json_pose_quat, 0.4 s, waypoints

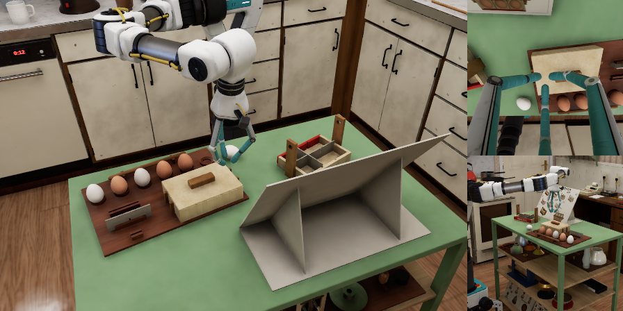R 625 -305 136, -11 -3 -99, -56 -82 9, 16, tips 0 -15 200, 13 7 200, -12 7 199. Base. Camera 1342 -627 737, -72 34 -60, 45 89 -3
{"arm": {"position": [0.625, -0.305, 0.136], "rotation": [0.032, 0.954, -0.295, -0.048], "gripper": 0.016, "thumb": [0.000, -0.015, 0.200], "index": [0.013, 0.007, 0.200], "middle": [-0.012, 0.007, 0.199]}, "base": [0.000, 0.000, 0.000]}

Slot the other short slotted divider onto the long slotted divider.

{"arm": {"position": [0.608, -0.473, 0.111], "rotation": [0.021, 0.844, -0.536, -0.016], "gripper": 0.017, "thumb": [0.000, -0.014, 0.199], "index": [0.013, 0.008, 0.199], "middle": [-0.012, 0.007, 0.200]}}
